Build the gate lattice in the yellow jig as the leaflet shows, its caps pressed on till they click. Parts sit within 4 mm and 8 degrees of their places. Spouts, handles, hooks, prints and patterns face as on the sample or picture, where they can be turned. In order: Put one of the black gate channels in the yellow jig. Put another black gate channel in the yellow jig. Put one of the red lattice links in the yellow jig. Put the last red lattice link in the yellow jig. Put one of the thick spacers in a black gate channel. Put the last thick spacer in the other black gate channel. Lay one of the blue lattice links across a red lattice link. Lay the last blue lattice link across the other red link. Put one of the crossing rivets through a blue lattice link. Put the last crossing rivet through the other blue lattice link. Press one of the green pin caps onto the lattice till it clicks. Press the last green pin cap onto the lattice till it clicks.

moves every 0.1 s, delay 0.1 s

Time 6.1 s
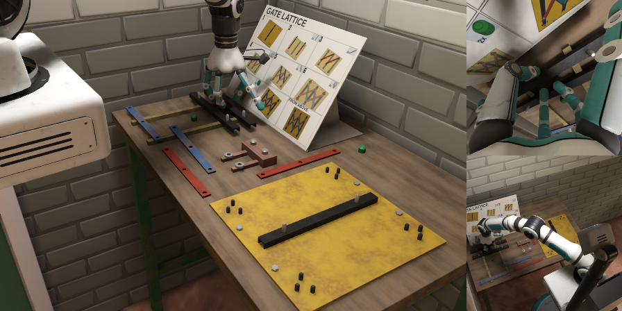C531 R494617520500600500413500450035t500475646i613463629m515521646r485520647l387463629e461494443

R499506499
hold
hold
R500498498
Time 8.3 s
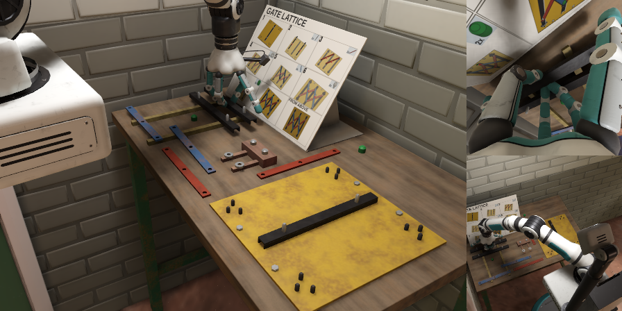C531 R494616519500600501413501451016t500482646i605466636m507513645r493513646l396466636e461492442

R512483465500516500500t500521487i493502504m495486492l507502504
R513491460500518501500i493502504l507502504
R512496460500519501500i493502504r506483490l507502504
R512498460499519500500i494502503l506502503
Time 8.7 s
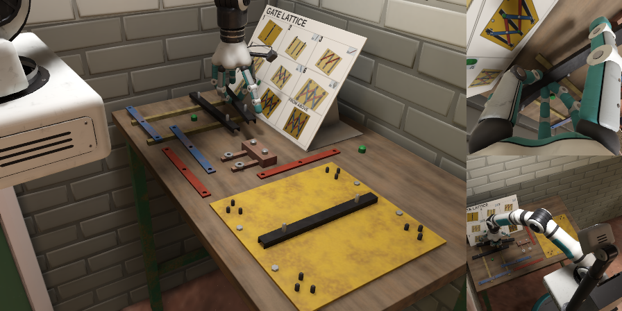C531 R500609503500600501403500474016t500482646i596469642m508513645r493513646l404469642e465477434

R513498459499519500500i495501502l506502503
R513497460500519500500
R513498460500519500500
R513498459499519500500m496485492r506483490
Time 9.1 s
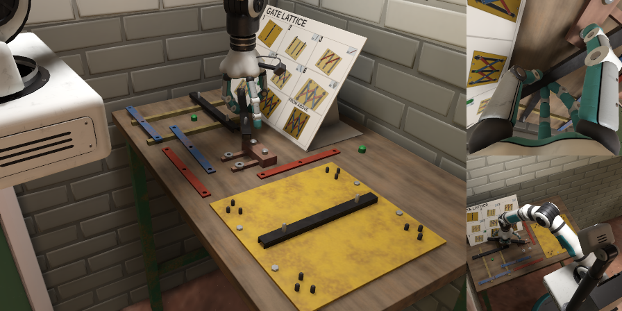C531 R505609486500600501400500503016t500482646i590471645m508513645r493513646l410471645e469469427

R513498459499519500500
R513498460500519500500
R512499460500519500500r505482490
R512498460500519500500
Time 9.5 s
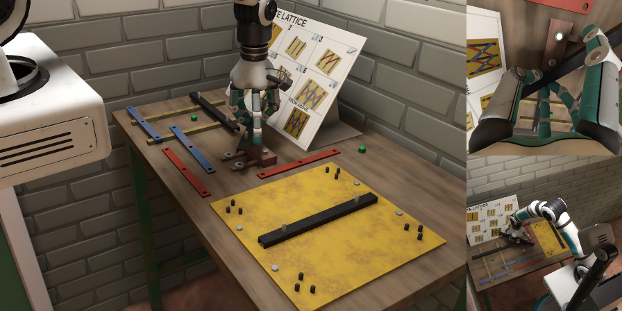C531 R511609469500600501405500532016t500482646i590471645m508513645r493513646l411471645e473464419

R513498460499519500500
R513498460499519500500
R513499459500519500500
R513498459500519500500m497485492r504482489
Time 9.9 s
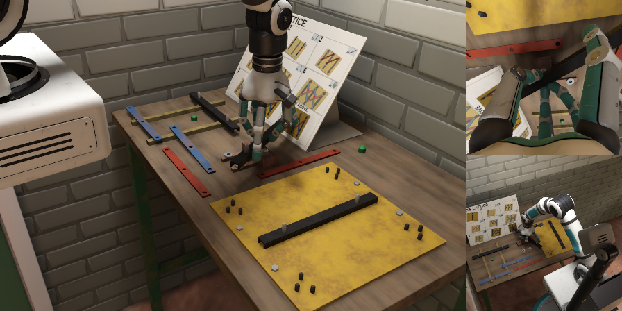C531 R516609454500600500416500555016t500482646i590471645m508513645r493513646l411471645e476461413

R512499460499519500500
R512500461499519500500
R513503461500519500500
R511508465500516500500
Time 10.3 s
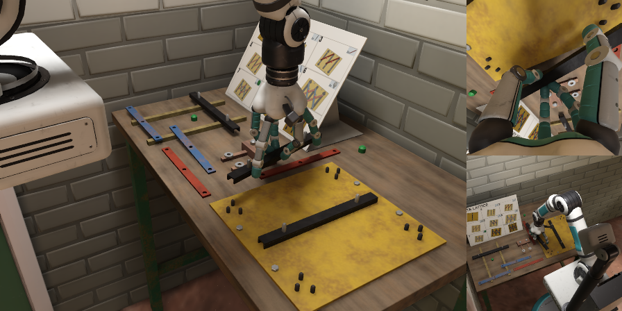C531 R522610435500600500438500579016t500482646i590471645m508512645r493512646l411471645e481459403

R507515475499510500500
R503515486499505500500
R501507495m498485492r503482490
hold
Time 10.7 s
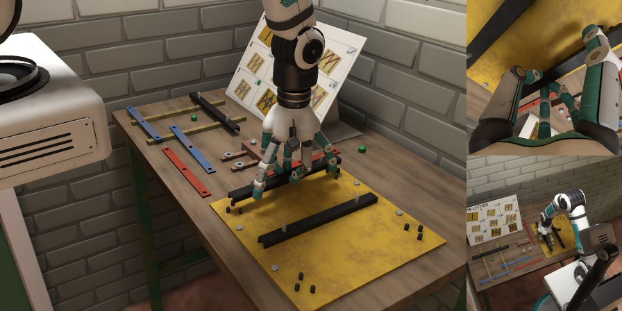C531 R525615426500600500450500586016t500482646i590471645m508512645r493512646l411471645e486462401

hold
hold
R499501501499501499500
R499504502498501499500
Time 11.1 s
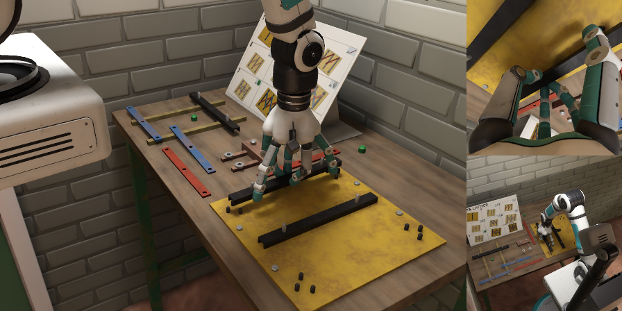C531 R525615426500600500450500587016t500482646i590471645m509512645r493512646l411471645e486462401

R499506501
R499508500499500500500t501522486m498486493r502482490
R499509499
R500507499
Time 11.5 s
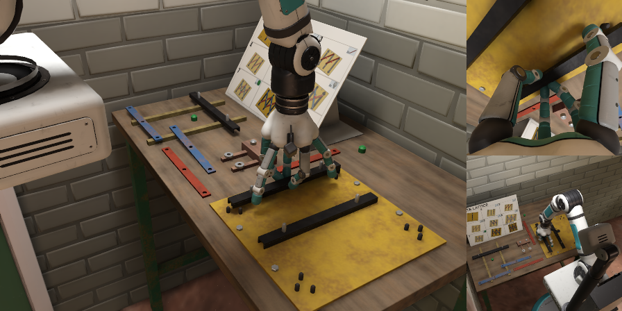C531 R525619427501600497451503587015t500481646i590471645m509512645r492512645l411471645e487465404

hold
R500500499
Rt501523486m499487494r502482491
hold
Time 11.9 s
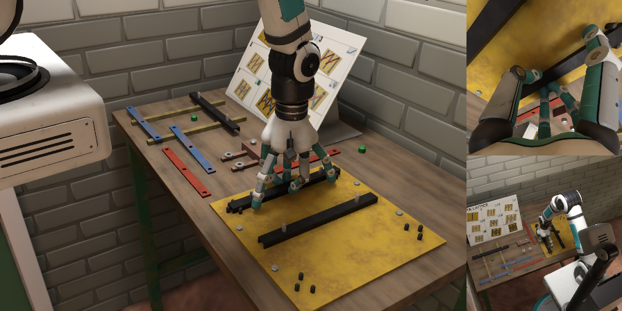C531 R525621427501600497451503587016t500481646i590471645m509512645r492512645l411471645e488466404

R499499499t501518490m497491496r504489494
R499500499t500506497m500496499r501495498
Rt500499500m500500499r500500499
hold
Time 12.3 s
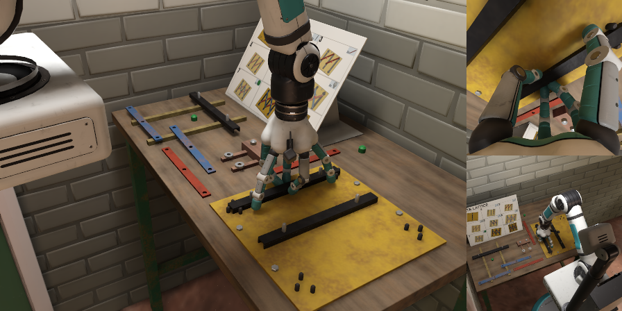C531 R525621427501600497451503587018t500480647i590471645m509513646r492513646l411471645e488466404

R500499499t500499499m501500499r499500499
Rm501501500r499500500
Rt500498499m502502500r498502500
Rt500498500m502502500r498502500
Rr498502500
R500498499i505498497m502502500r497503500l494498497
R499490499t500498500i512496493m503504501r496504501l487496493
